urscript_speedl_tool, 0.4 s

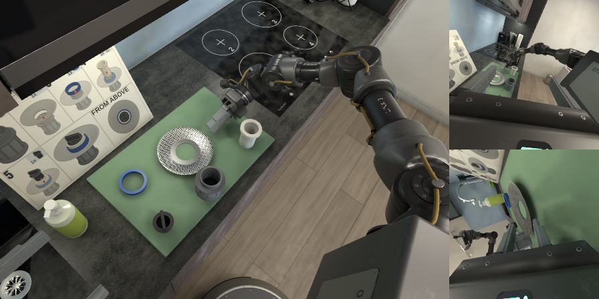R 52 759 520, -65 41 -64, 29 91 28, 36. L -155 427 57, 59 10 80, 80 -17 -57, 110. Camera 1722, 10 86 50, 99 -12 0

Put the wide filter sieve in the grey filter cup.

speedl(in_tool([0.002, 0.005, 0.020, 0.00, 0.00, 0.00]), a=5) # right
rq_move(172) # right
speedl(in_tool([0.000, 0.000, 0.000, 0.00, 0.00, 0.00]), a=5) # left
rq_move(0) # left
